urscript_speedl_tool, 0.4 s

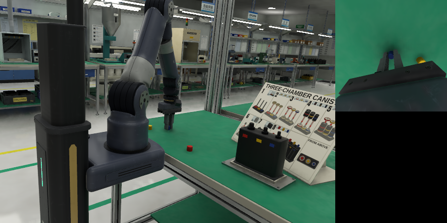R 32 397 1237, 0 100 0, -77 0 -64, 16. Base. Camera 413, 2 25 97, 100 -7 0

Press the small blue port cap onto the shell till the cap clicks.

speedl(in_tool([0.011, -0.001, -0.055, 0.00, 0.00, 0.00]), a=5)
rq_move(237)
set_base([0.000, 0.000, 0.000])
